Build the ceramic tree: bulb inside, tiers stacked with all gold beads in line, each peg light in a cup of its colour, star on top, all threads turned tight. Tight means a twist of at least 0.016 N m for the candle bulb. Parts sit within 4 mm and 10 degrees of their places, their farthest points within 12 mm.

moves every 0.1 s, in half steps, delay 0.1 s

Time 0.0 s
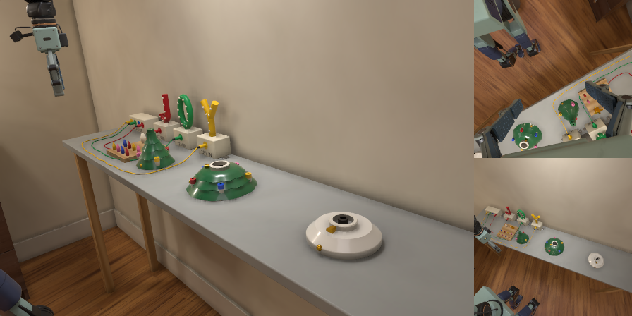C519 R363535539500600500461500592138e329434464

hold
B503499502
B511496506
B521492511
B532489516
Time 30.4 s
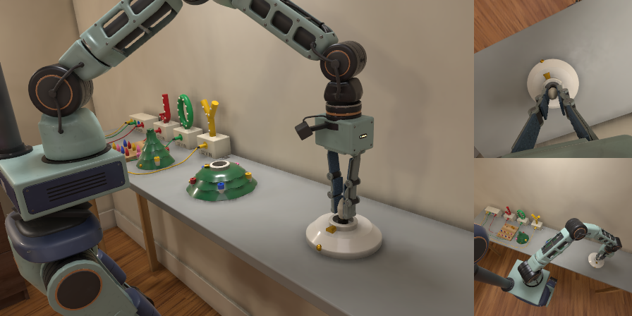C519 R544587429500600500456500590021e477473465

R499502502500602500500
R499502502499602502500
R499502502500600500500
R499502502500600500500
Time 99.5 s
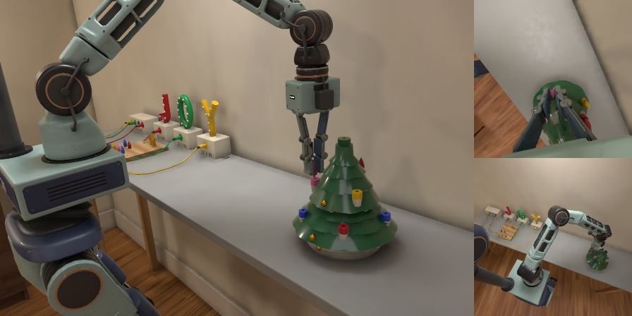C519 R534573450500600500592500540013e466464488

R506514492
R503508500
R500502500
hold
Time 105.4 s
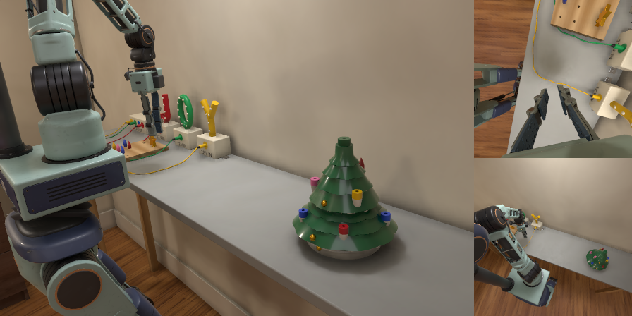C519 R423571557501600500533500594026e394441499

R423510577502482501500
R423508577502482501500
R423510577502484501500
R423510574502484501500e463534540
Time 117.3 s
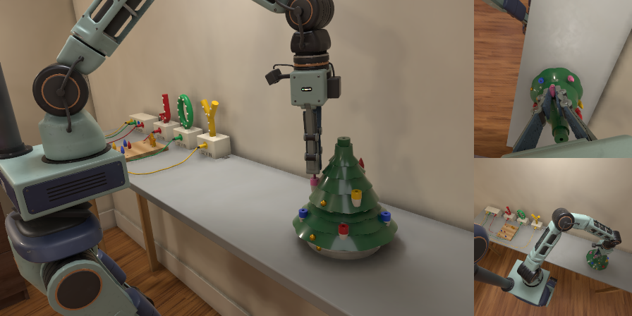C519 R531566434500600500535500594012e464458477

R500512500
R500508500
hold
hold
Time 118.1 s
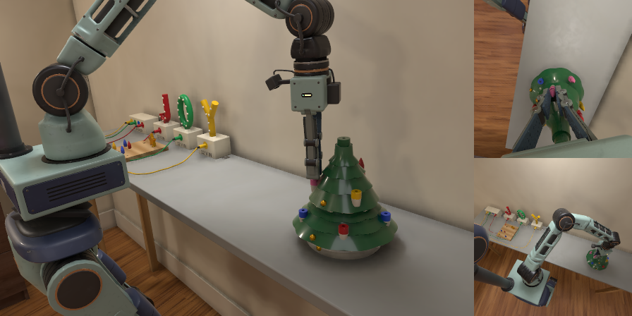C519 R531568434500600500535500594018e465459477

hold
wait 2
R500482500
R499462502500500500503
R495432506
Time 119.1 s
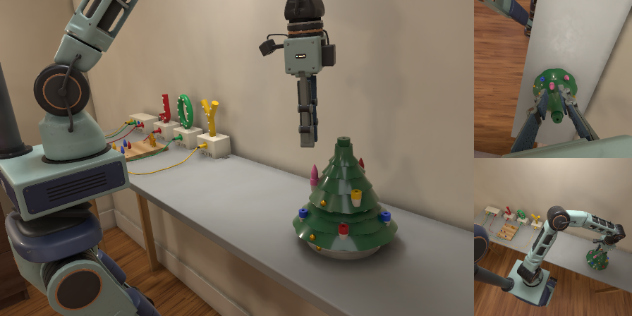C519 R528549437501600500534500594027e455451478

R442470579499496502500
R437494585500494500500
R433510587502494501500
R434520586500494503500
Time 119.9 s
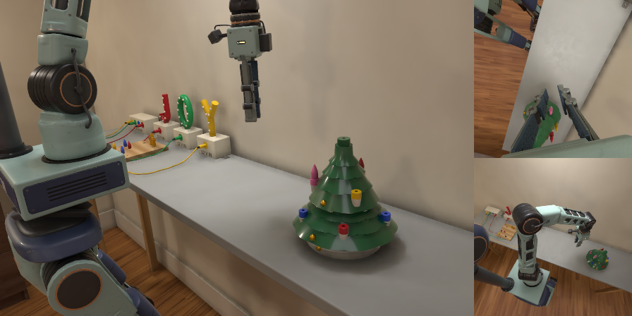C519 R501546472501600500526500597027e422436479

R432524584500494500500
R431522583500494500500
R431522583502494501500
R431522580502494501500
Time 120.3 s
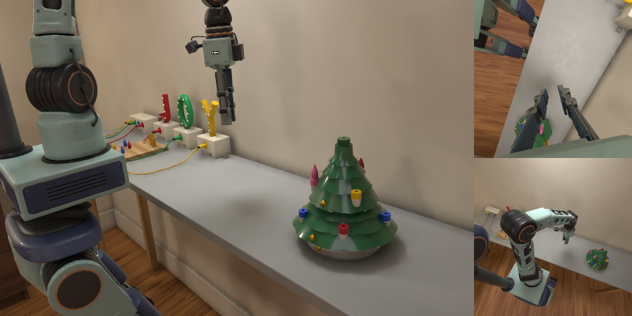C519 R486551491501600499522501598027e413434472

R429524582502494501500
R429524582502494501500
R431522580502494501500
R429522579502494501500
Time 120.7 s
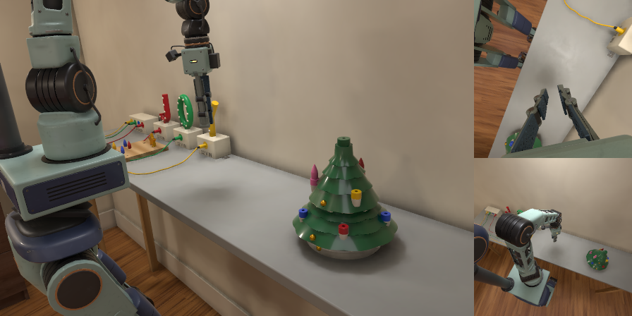C519 R470556508501600499517501599027e410433471

R426522579502496501500
R426524579502496501500
R427524578502494501500e482506545
R429522579503494503500
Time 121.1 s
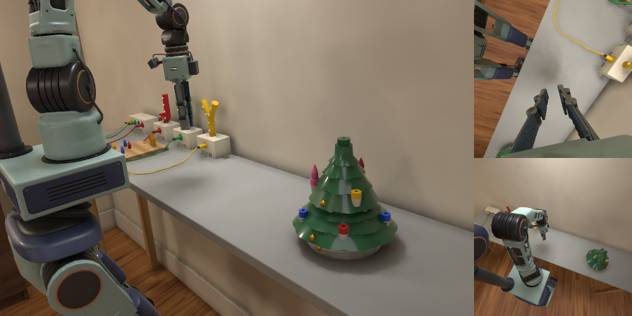C519 R454561526501600499513501599027e408434477

R426522579502494501500
R426522576502494501500
R425524578502494501500
R426522576502494501500
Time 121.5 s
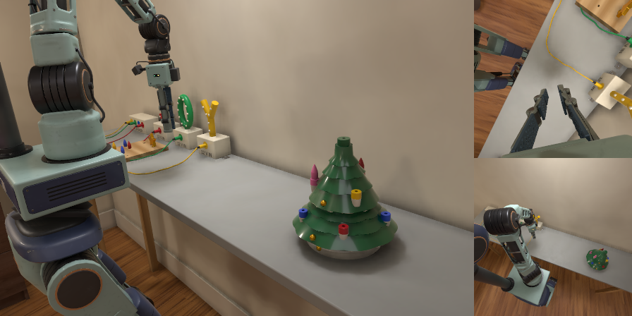C519 R438566543501600499509501600027e403436489

R425522578502494501500
R424522575502494501500
R424524575503494500500
R424522572503494500500
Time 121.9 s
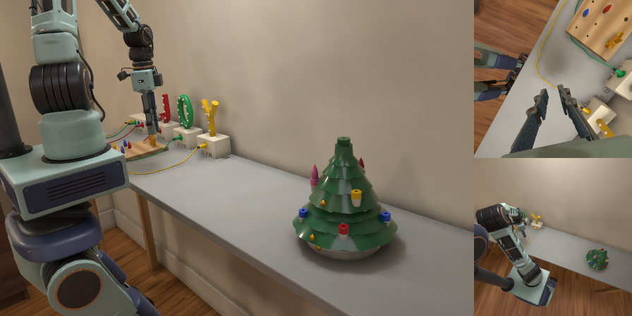C519 R421571560500600499504501600027e397441501

R423522574502494501500e461532548
R423522574502494501500e460536547
R421524573502494501500e464538545
R421524573502494501500e465540544
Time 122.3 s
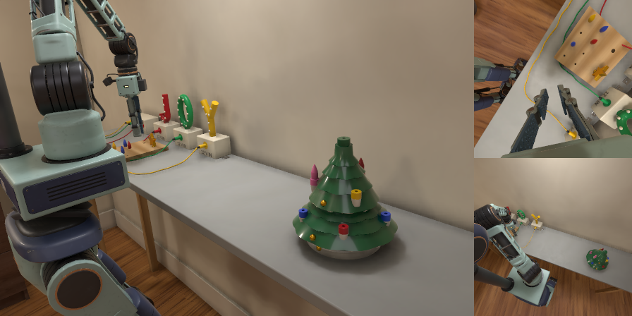C519 R404576576501600499499501600027e389449512

R425522568502494501500e466542542
R433520561
R446516549502496501500
R462510534
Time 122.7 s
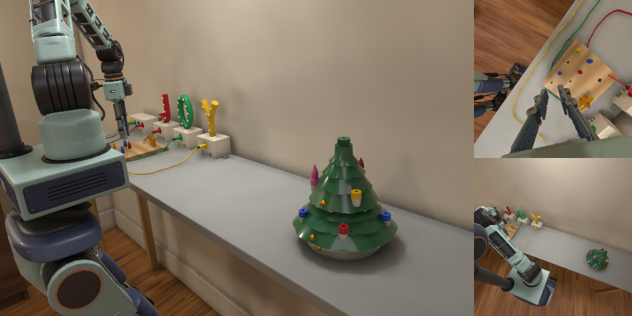C519 R387581591501600499496501600027e381458522

R477506520
R490502510
hold
hold
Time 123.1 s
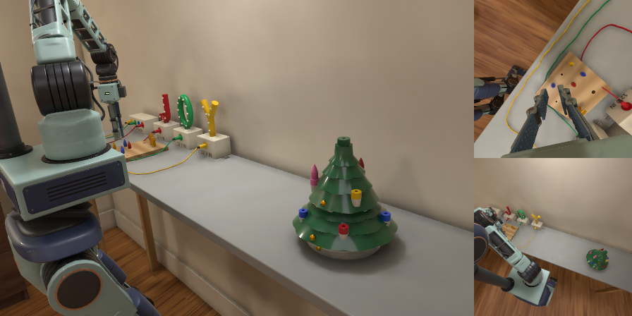C519 R381583596500600499494501600027e378462525

R500500500
hold
hold
hold
R500516500
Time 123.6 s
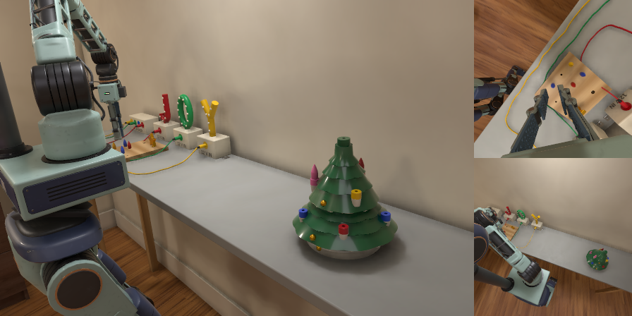C519 R381583596500600500494500600027e379462525

R500536500
R500552500
R501556498
R501546498
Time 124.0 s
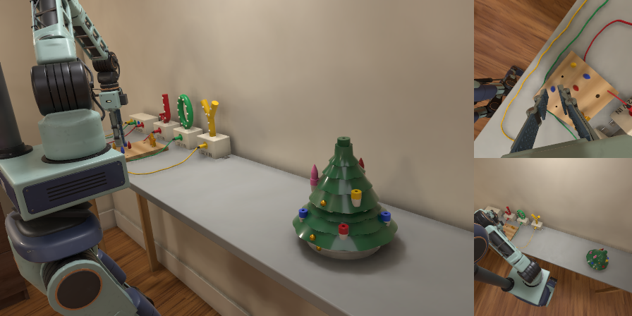C519 R381591596500600500494500600027e378465527

R500528500
R500514500
hold
hold
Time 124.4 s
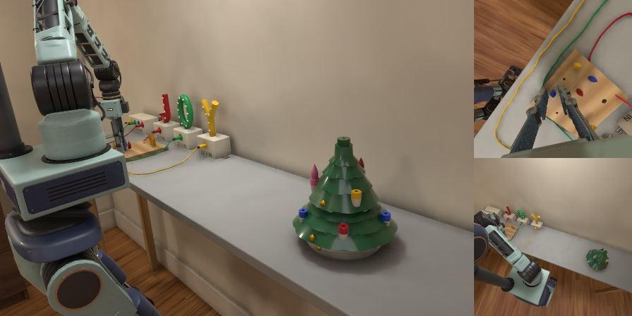C519 R381597596500600500494500600027e378469530

hold
R500498500500500500482
hold
hold
hold
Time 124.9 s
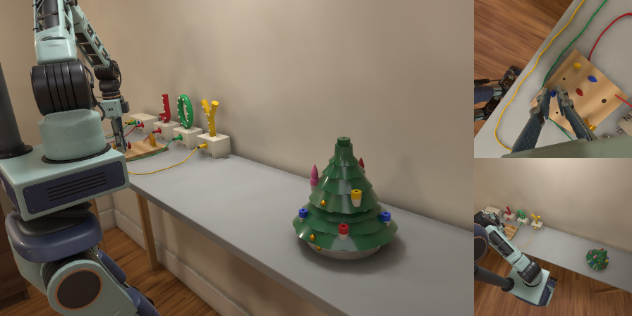C519 R381597596500600500494500600013e378469530

hold
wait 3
R500492500
R501476498
R520462485
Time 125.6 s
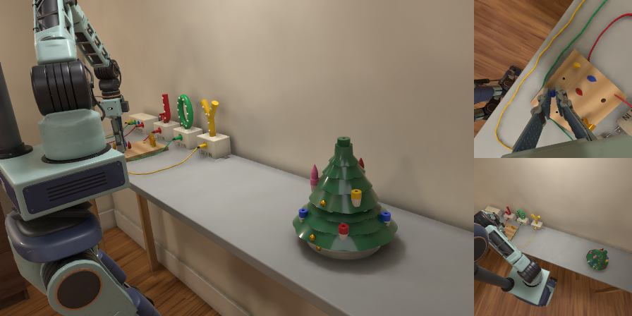C519 R382596596500600500494500600012e378468530

R550460460
R572468442
R579478433
R583484428
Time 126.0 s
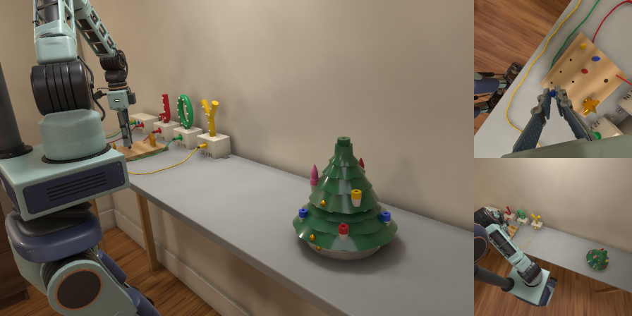C519 R393588587500600501494499600012e383459523

R584488427498498499500
R584490427
R582492427
R580492426
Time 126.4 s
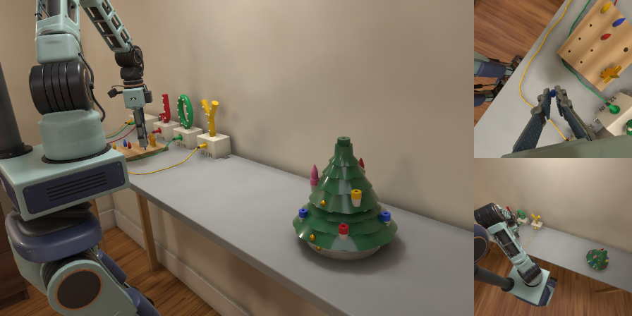C519 R411585571500600501493499600012e393450515

R580490423
R578490424
R580492423
R577492423
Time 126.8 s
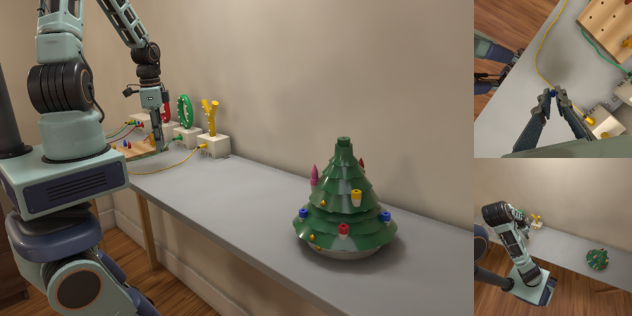C519 R429583554500600501493499600012e402444507

R575492422e526484467
R576492418
R576492418
R575492416
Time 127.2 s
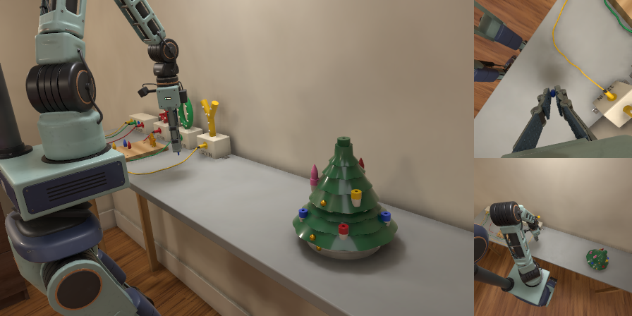C519 R446581536500600501493499600012e410441499

R573490418
R572490417
R570492415
R572492414
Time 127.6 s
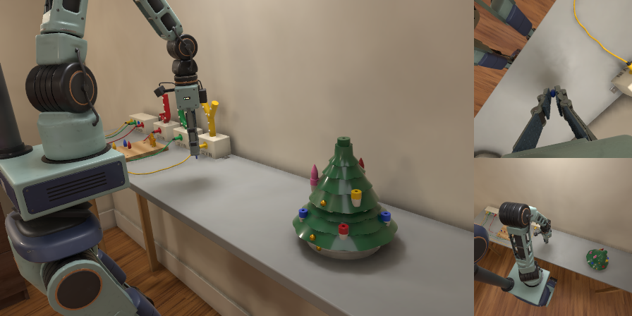C519 R462579518500600501493499600012e417438491

R569492414
R568492416
R567492413
R568492411
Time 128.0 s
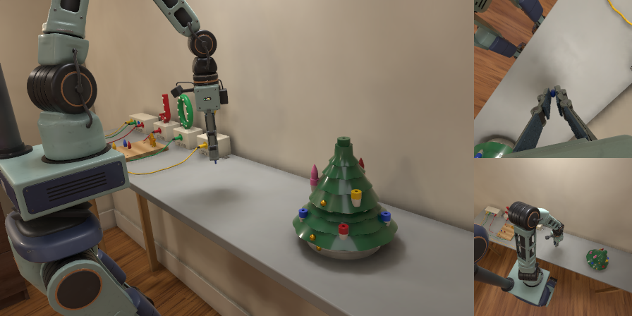C519 R477577499500600501493499600012e424438486

R566492412
R563492412
R563490409
R564490408
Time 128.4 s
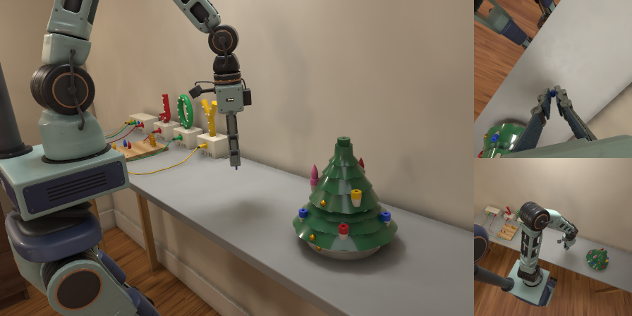C519 R491575480500600501493499600012e432440482

R561492408e544518489
R560492409
R559490407
R558492405498498499500
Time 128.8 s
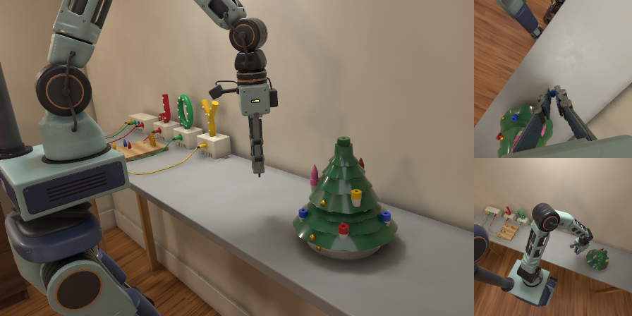C519 R505573459500600501493499600012e442443478

R558494405
R554496410
R548500418
R539504432
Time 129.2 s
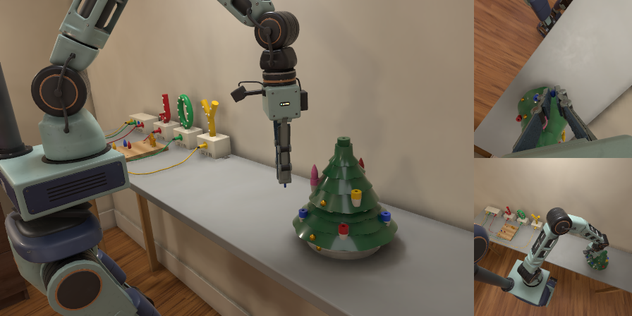C519 R517572439500600501492499600012e453449471

R532510444
R520514462
R512518479
R508514491
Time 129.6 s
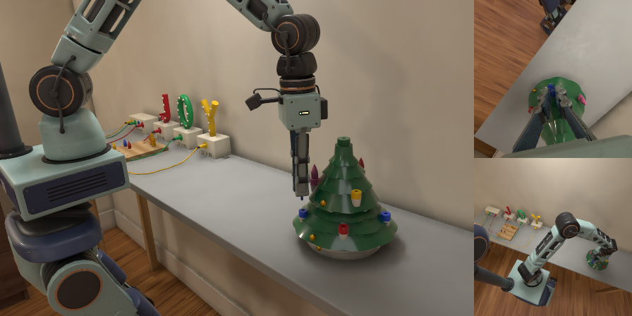C519 R523575428500600501492499600012e461454465

hold
hold
R497500500
hold
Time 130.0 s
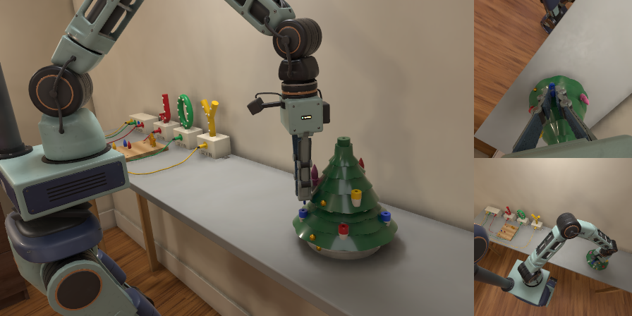C519 R524576427500600500492500600012e462456465

R500500500
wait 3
R497502497
R495504496
R498506496
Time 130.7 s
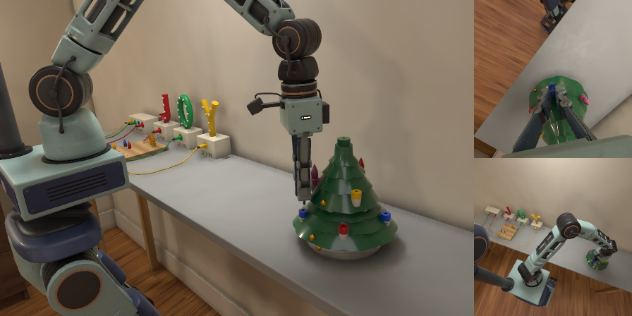C519 R524576427500600500492500600012e462455465

R501508498
R500510500
R500510500
R500510500
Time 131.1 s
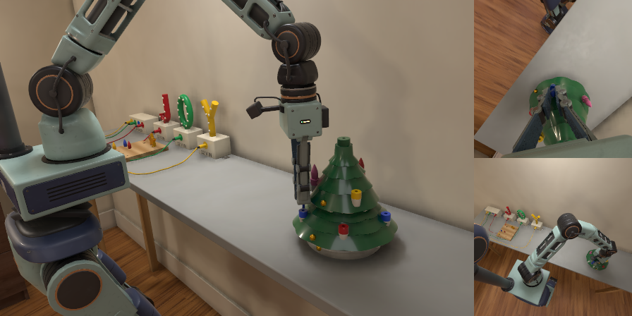C519 R523578427500600500493500600012e463456464

R502510501
R500510503
R500510500
R500510500
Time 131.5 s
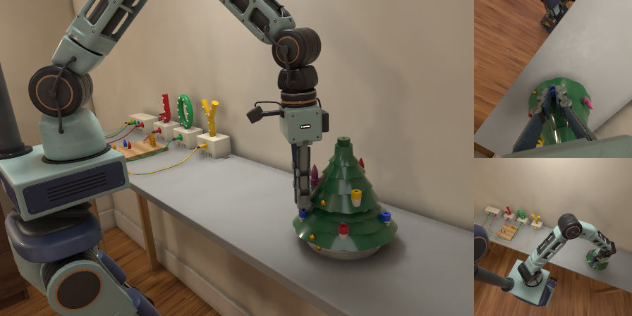C519 R523580427500600500493500600012e464457464

R500510500
R500506500
R500504500
hold
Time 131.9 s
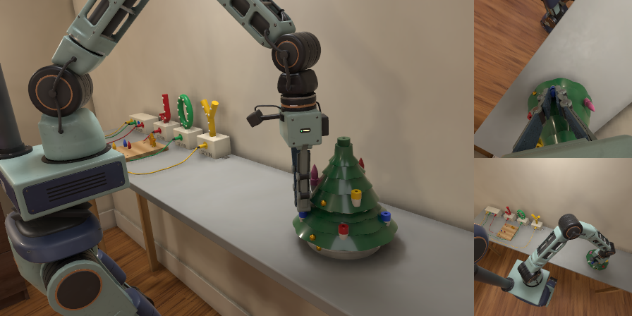C519 R523582427500600500492500600012e465458464

hold
R500500500
hold
hold
hold
R500500500500500500511
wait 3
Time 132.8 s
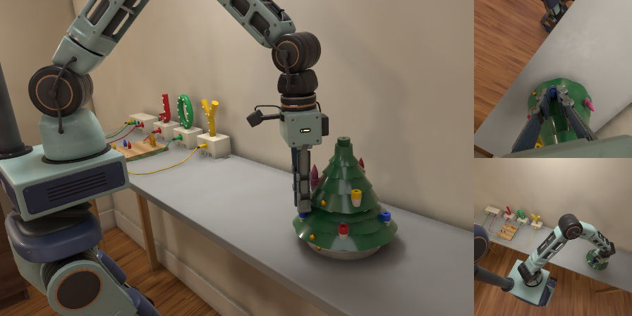C519 R523582427500600500492500600023e465458464

hold
hold
R500484500
R497464500500500500503
R480438502500496500500
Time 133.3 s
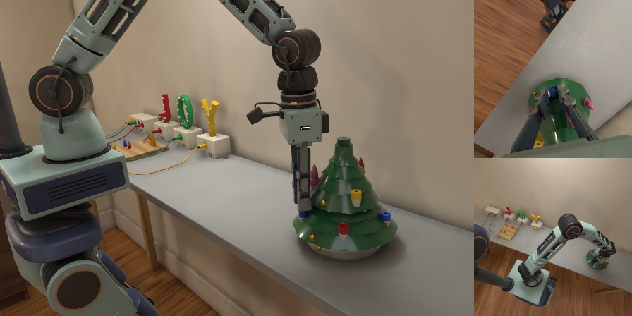C519 R523579427500600500493500600024e464457464

R461422507499490502500
R443428529500484500500
R437448557502482501500
R438472581500482503500
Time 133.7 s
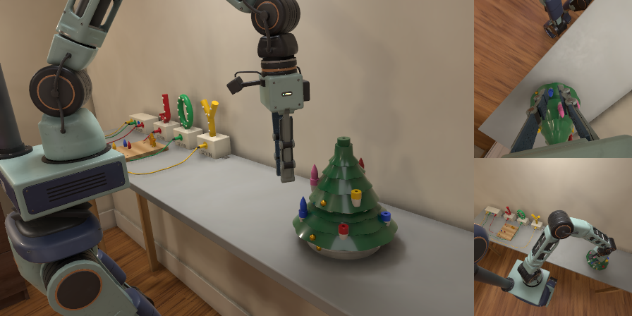C519 R514564431501600500484500599027e451447466

R443490593499482502500
R448502600499482502500
R450508598502482501500
R450512601502484501500
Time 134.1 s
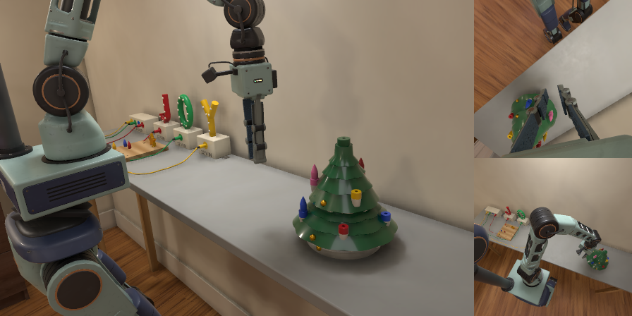C519 R502562452501600499471501596027e435439470

R450512601502484501500
R450510598502484501500
R448512597502484501500
R445512597502484501500
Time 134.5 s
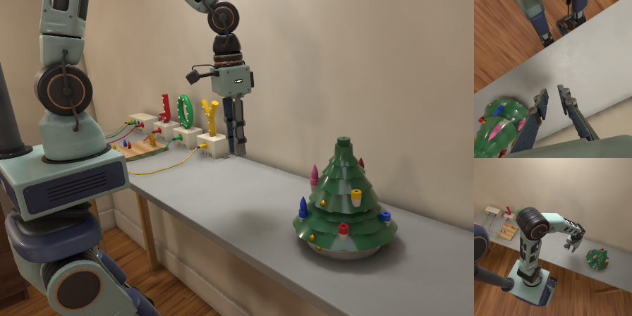C519 R490565473501600500459501591027e426436471

R447512596502484501500
R445512594502484501500
R445510594502484501500
R442510597502482501500
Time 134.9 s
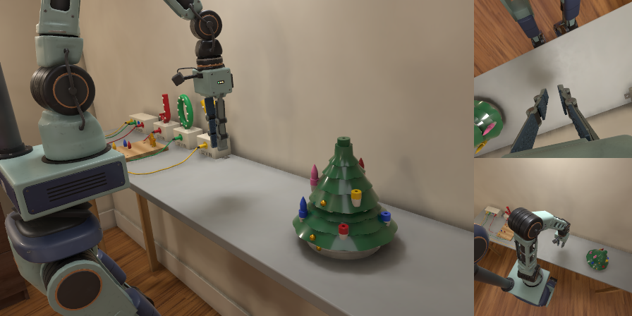C519 R478568494500600500448501585027e420435474

R443512593502484501500
R439512595502484501500
R439512592502484501500
R439512589502484501500
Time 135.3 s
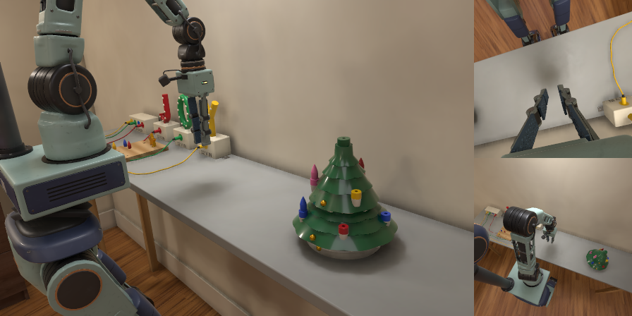C519 R465570515500600499437501578027e418435478

R439512589502484501500
R437510591503484500500
R435512591502484501500
R436510590502482501500e487514548
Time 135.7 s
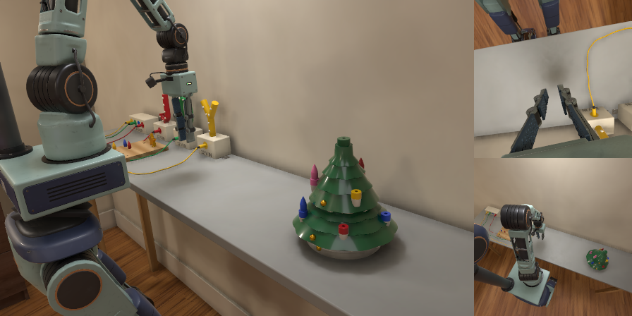C519 R451573535501600499428501570027e417437486

R434512588502482501500
R433512587502484501500
R431512586502484501500
R431512586502484501500
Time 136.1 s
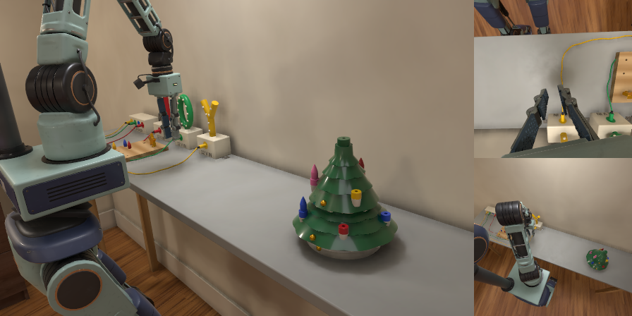C519 R436575554500600499420501560027e414441498

R430510585503484500500
R428512583503484500500
R427512582502484501500
R425512584502484501500
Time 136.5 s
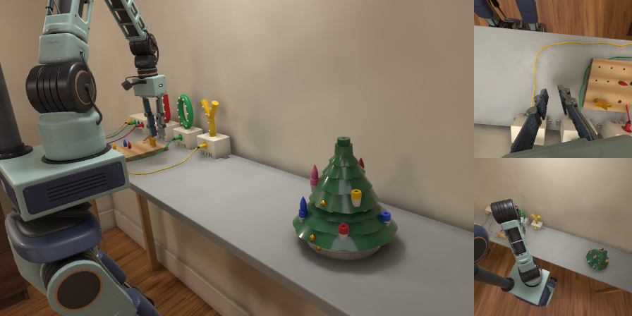C519 R421578573500600500413501550027e410446509

R427512582502482501500
R425510581502484501500
R425510581502484501500
R421512580503484500500
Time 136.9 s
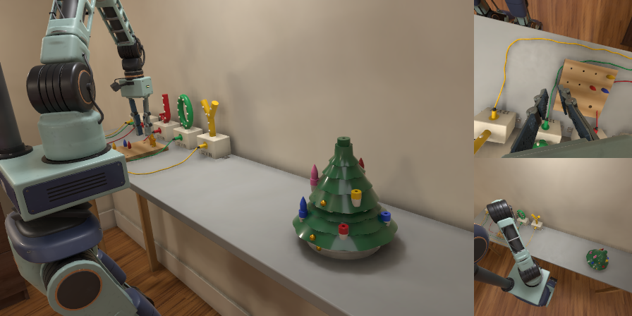C519 R404580591500600499408500538027e405454521

R424512575503484500500
R433510564502486501500
R445508553502488501500
R463506537503492500500
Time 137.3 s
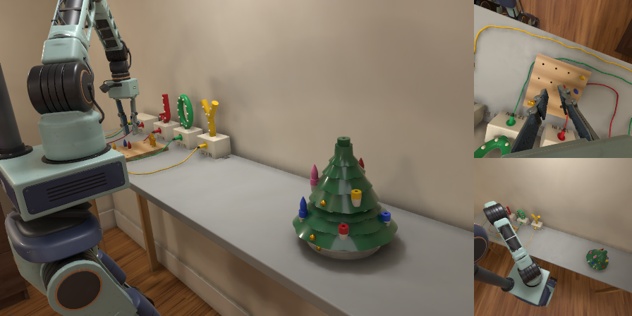C519 R389583606500600499404500528027e398465531

R477504522501496498500
R490502510500498500500
R497500503
R503500500502500501500
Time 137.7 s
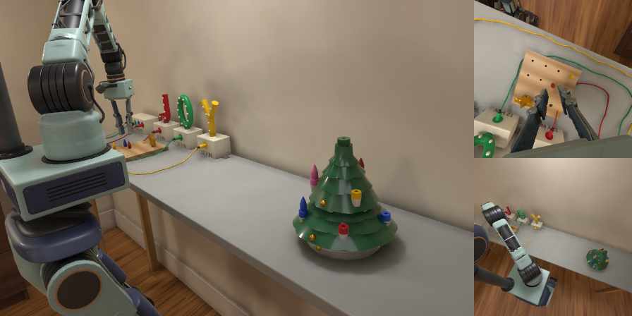C519 R384583611501600500403501524027e395470535

hold
R500500500
hold
hold
R500516500
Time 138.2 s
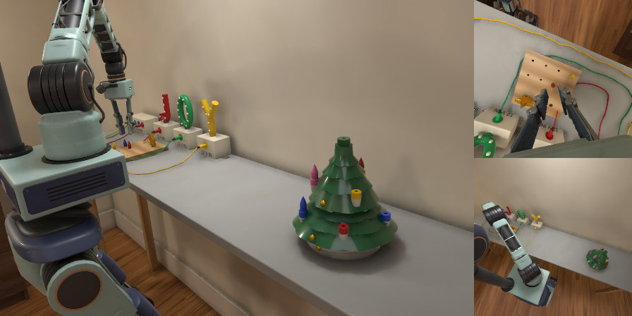C519 R384583610500600500403500525027e396470535

R500534500
R500550500
R498554499
R498542499
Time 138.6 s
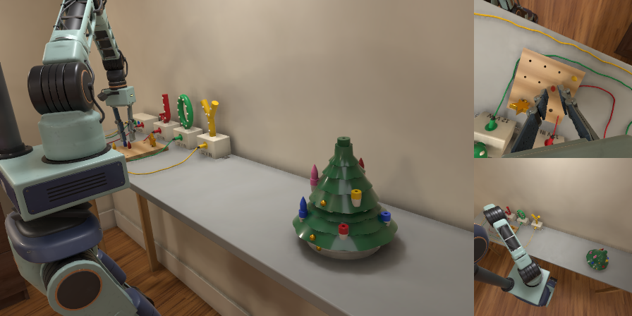C519 R384592610500600500403500525027e395473537

R500528500
R500512500
R500504500
hold
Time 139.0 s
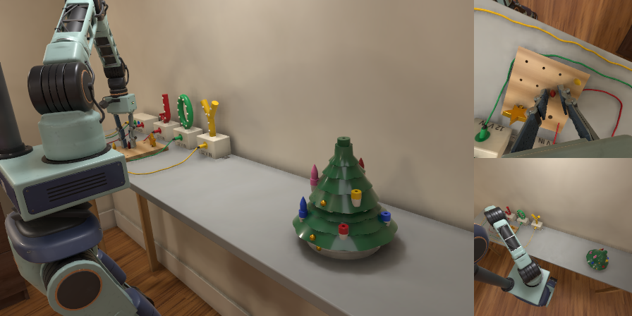C519 R384597610500600500403500525027e395476539

hold
R500500500500500500482
hold
hold
hold
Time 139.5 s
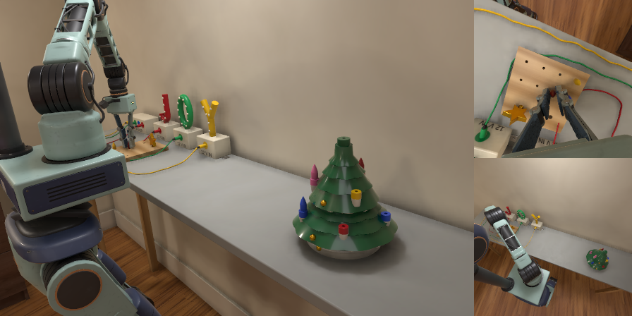C519 R384597610500600500403500525013e395476539

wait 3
R500500500500500500505
R502490501
R503474500
R517462483
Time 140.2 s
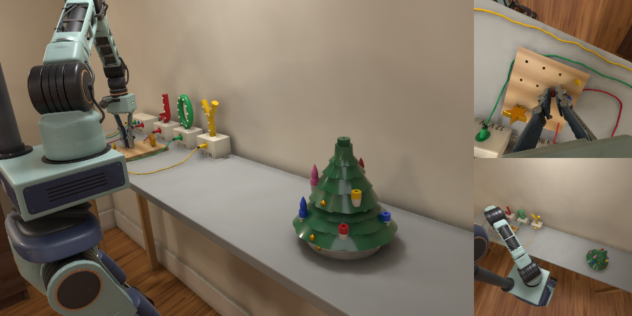C519 R384596610500600500403500525012e395476539

R542458454
R562462432
R573470422
R572480419
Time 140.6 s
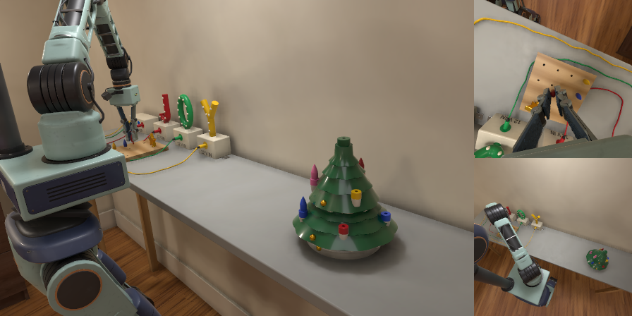C519 R392588602500600501403500524012e400465531

R572484419
R572484419
R572484419
R572486417
